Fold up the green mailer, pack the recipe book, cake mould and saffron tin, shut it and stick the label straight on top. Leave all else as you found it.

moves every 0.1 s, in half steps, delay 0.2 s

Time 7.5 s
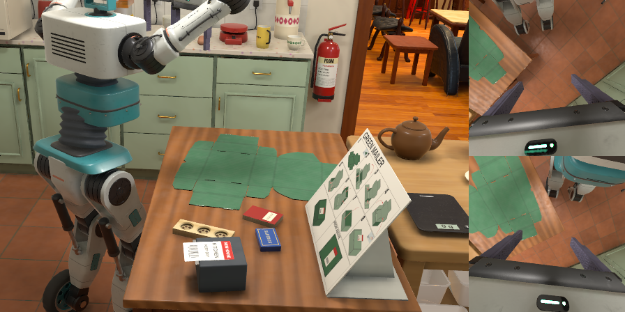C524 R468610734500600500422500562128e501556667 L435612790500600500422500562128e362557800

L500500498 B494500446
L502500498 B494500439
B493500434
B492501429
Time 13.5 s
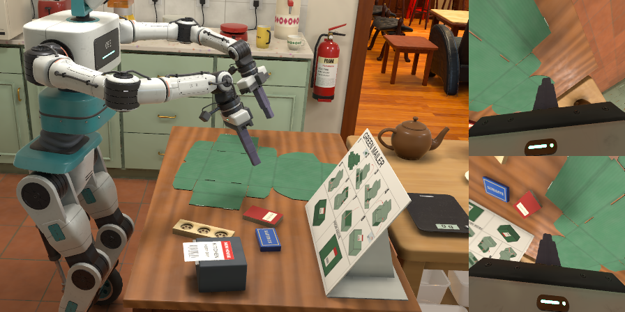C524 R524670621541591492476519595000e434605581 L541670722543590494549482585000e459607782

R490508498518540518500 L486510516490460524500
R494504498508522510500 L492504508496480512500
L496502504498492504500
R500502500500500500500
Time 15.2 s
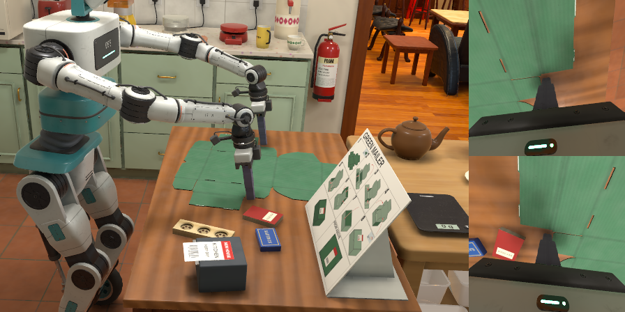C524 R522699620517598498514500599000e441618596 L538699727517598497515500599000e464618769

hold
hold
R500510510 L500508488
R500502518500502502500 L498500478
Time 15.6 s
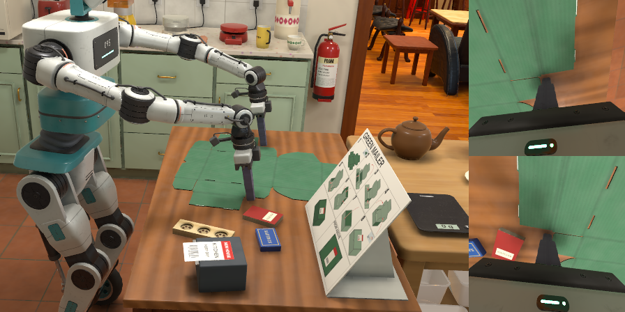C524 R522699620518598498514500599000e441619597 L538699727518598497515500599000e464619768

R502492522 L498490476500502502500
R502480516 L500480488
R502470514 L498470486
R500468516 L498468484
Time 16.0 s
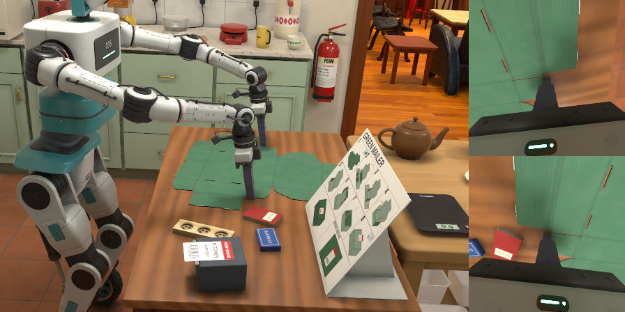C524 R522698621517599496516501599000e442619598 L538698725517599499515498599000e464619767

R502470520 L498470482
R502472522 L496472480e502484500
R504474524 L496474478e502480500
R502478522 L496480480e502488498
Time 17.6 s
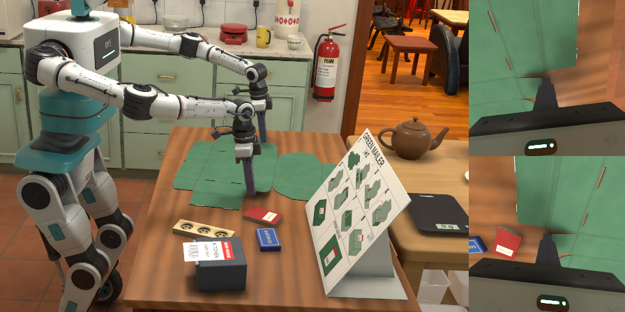C524 R522694623517598496516502599000e442617598 L537694724517599499514498599000e465617767

R510470560522494496500 L490470440478504504500
R510482568526494496500 L490482432476506504500e502500496
R510494568524496498500 L490494432476506504500e502504494
R512496568522496496500 L490496432476504504500e502506490
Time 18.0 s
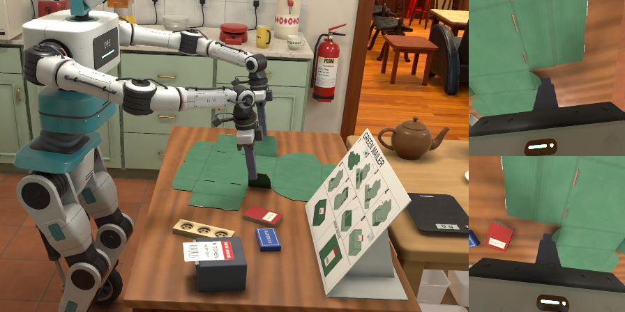C524 R523686632519598507513491599000e442614598 L536686715516598488516509598000e465615767

R510510566520496496500 L488510434480502504500e502518482
R512522560516498496500 L490526438484502502500e502526478
R508536554512498498500 L492538446488504502500e500524476
R506542544510498498500 L494544460490502502500
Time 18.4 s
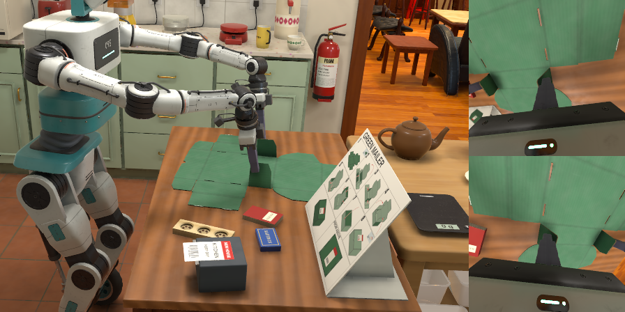C524 R526687646520595523510475596000e443617601 L534687700513595473519525595000e465617764

R504540530 L496542472
R504526514 L498526484
R500486494496502500500 L500486506504500498500
R496444474492502502500 L504444526508500498500
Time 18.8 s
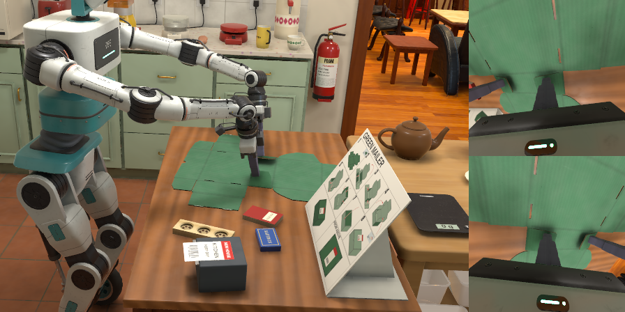C524 R527695655521594528509470595000e444622607 L533696692511594467519530593000e465622759

R492418446484502502500 L510418554516496496500
R482416426476504504500e500438460 L506414574524496496500
R456436418474504508500 L482434590526496500500
R426462422476504510500 L454462596526496502500
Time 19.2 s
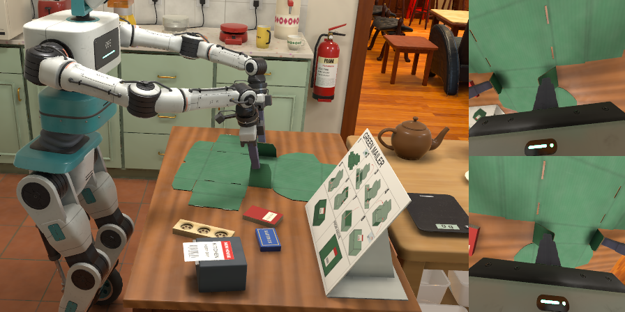C524 R526683647521596519511478597000e444617603 L534683700514596476519521596000e466617762

R406488442482504508500 L428488584520496502500e474480576
R394506464488502504500 L410504566512498500500e462488586
R388518480 L400518552506500500500
R386522490496500502500 L398522546504500500500
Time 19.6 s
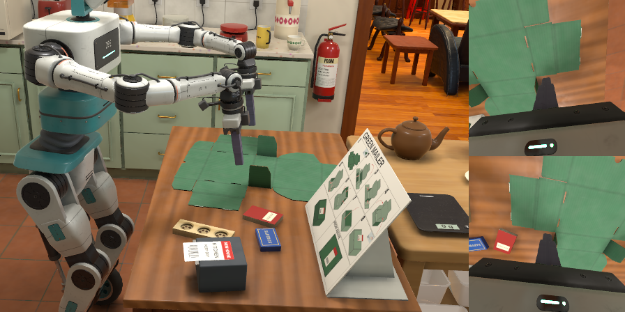C524 R509676632517599503514495599000e439608588 L522676719515599493516505599000e462609776

R386524492496500502500e450502442 L396524542504498500500
R388524492496500500500 L396524542502500500500
R400522492 L406522536502500500500
R416520494498502502500 L422518530502500500500
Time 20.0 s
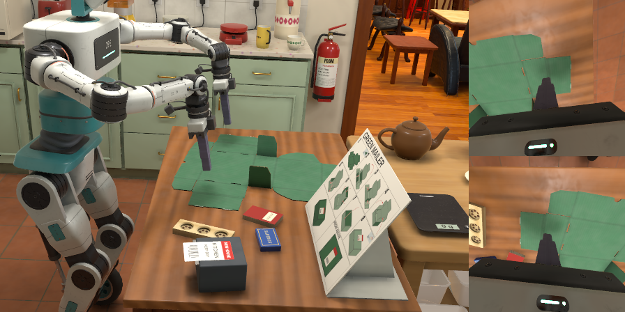C524 R485680629518598499515498599000e427609573 L500680729517599496515501599000e451610794

R446514496 L450512520
R472506500 L474508510
R488504500 L490504504
hold
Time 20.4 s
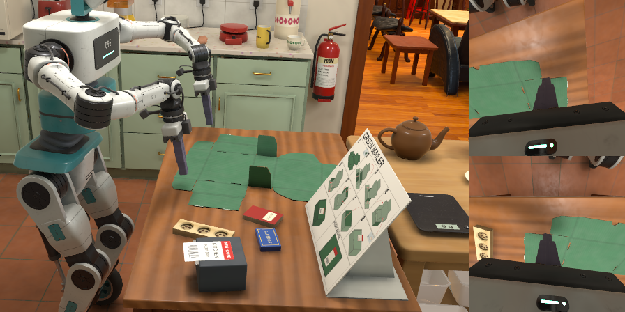C524 R469683628518598498516500599000e419611565 L486683735518598497515500599000e441610804

hold
hold
hold
R496546500502500516500 L498548496504500516500
R494588498504500532500 L496590492506500530500e542526458
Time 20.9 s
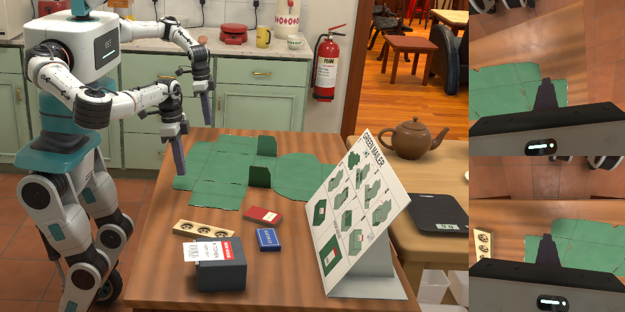C524 R468684628517598498515500599000e419611565 L485684735517599497515500599000e440610804

R496582498504500526500 L498584492504500526500
R498548500502500510500 L500548494502500512500
R498520510e510504510 L494520490
R502504516500500500500 L496504484
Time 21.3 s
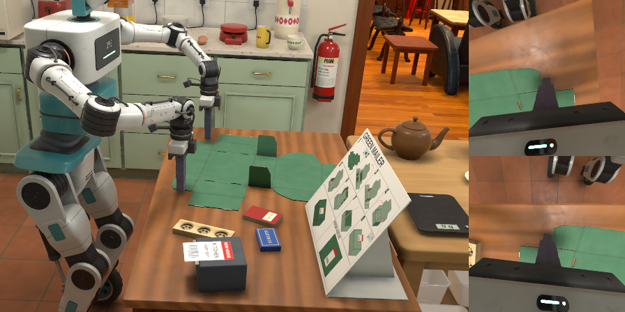C524 R468698628500600500516500599000e422617569 L484699734500600500515500599000e447615798

R504492516 L500490486
R504480514 L500480488
R502470516 L498472486
R502468518 L496470484
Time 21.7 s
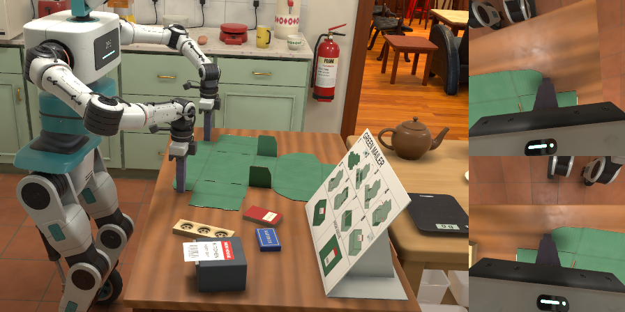C524 R468699629500600499516501599000e424617571 L484699732500600502515498599000e448616796

R502470520 L496470480
R504472522 L496472478
R504474524 L496474476
R504478522 L498480480
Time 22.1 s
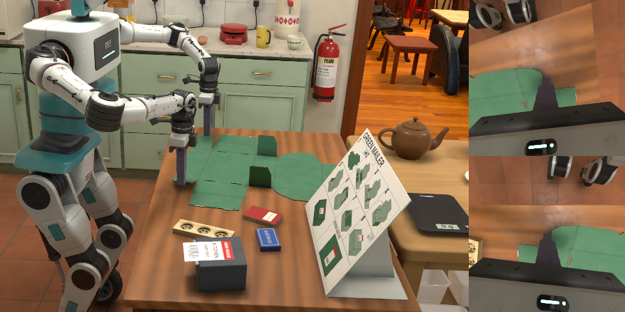C524 R468692631500600498516502599000e425615571 L484693731500600502515498599000e449614795

R500488504 L500488498
R498500482 L504500518
R496520472 L504520526
R496538478 L504536522
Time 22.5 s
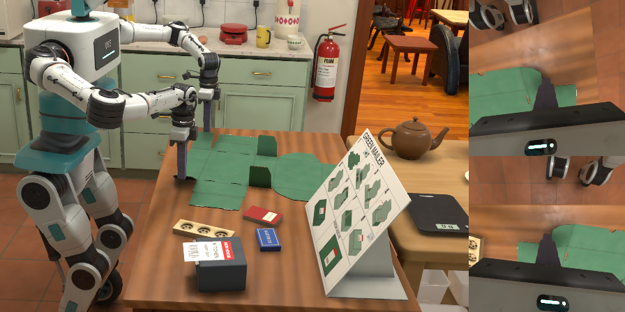C524 R468689632500600499516501599000e425614571 L484689730500600501516499599000e449613795

R498542492 L502540508
R502532504 L500534496
R502516514 L498516486
R504500520 L496500480
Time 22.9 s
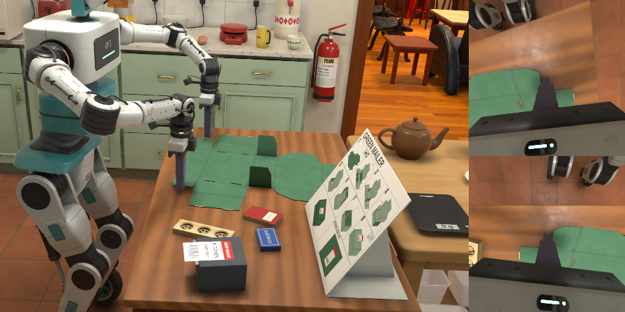C524 R467696628500600500516500599000e422616569 L484696733500600500515500599000e447615797

R504482524e516488514 L496482476e514488488
R506466534 L494468468496502500500e512484490
R508460542510500498500 L494460458490502502500
R508460550518500496500 L492462452484502502500
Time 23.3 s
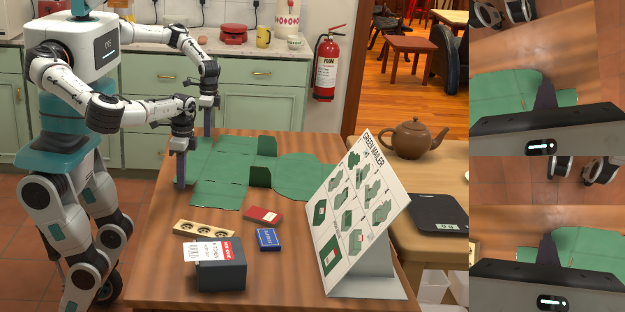C524 R468695630500600498516502599000e424617571 L484695731500600502515498599000e449615795

R510468558522500496500 L490470442478502504500
R512482566526500496500 L488482434474502504500
R512494566526500496500 L490492434474500504500
R510494566524500494500 L488496432476500504500
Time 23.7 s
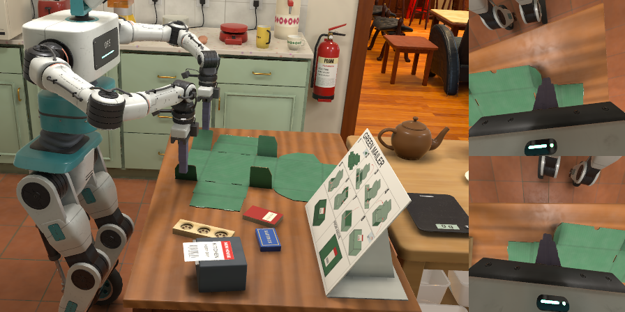C524 R469687640501600509515491598000e426614572 L482687722499600491516509598000e450613795

R510510564520502496500 L488510436480500504500
R512524562516502498500 L490526440484500504500
R510536554512500498500e512520520 L492538448488500502500
R508542542510500496500e508522518 L494544458490500500500
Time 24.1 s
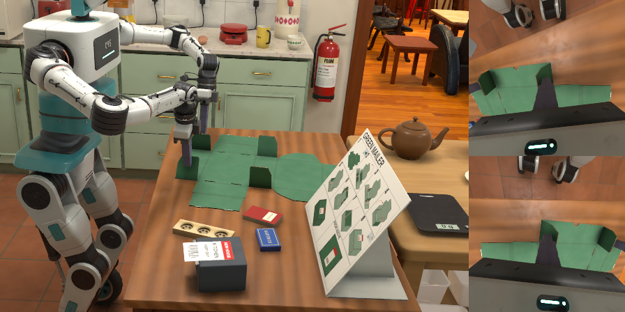C524 R471688654504597525516475596000e427618574 L480688707496597475515525596000e451616793

R504540528506500498500 L496540470494500500500
R502526516 L498526484
R500486494496500500500 L500486506502500500500
R496446474492500500500 L504444528508500498500e502464510
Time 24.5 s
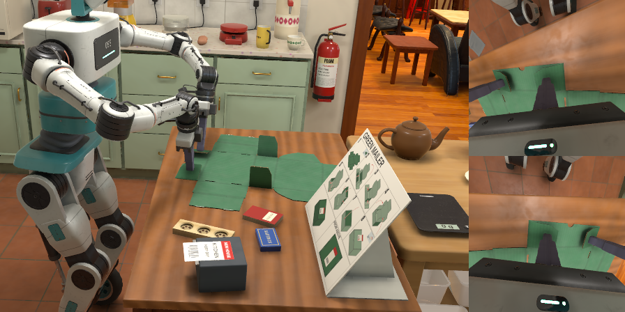C524 R473696662505595530515469594000e429623579 L479696699495595470515530594000e453622788

R492420448484500502500 L510418552516500496500e500448518
R494412432478496504500 L510416566522504496500e498448518
R524422454482482498500 L506446546514528498500
R556440488490466492540 L502478516502556498533
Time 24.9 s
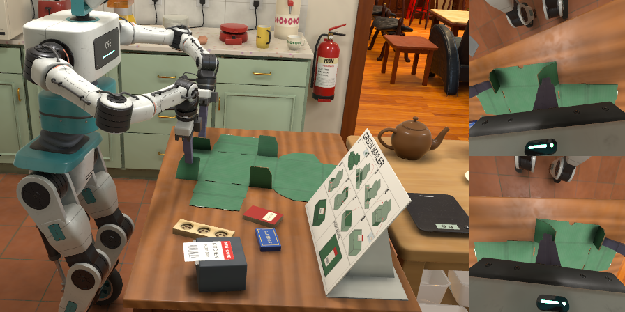C524 R472684655504597522515478596000e429618577 L480684707497598478516522596000e453616790

R566470530496446488540 L500496502496568500500
R562492560502432484540 L498498500496570500540
R556502574504428480540 L498496502496570498540
R554504574506428478540e534502560 L498494502496568498540
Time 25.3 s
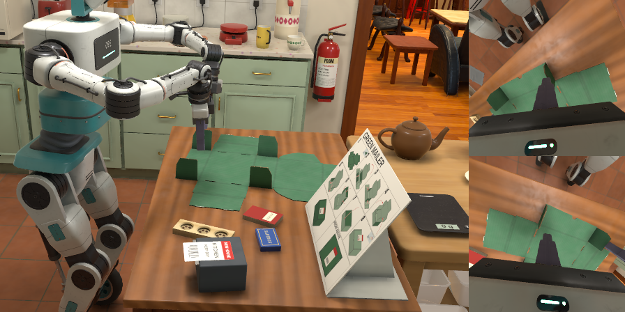C524 R483673655505598517483484597000e434610581 L480678711491598482553520582008e453612791

R554504576506428478540 L498496502496568498527
R554504576506426478540 L500496502494570498525
R554504576506426480529 L500498502494568498500e512492484
R552504574506428480520 L500496502496568498512
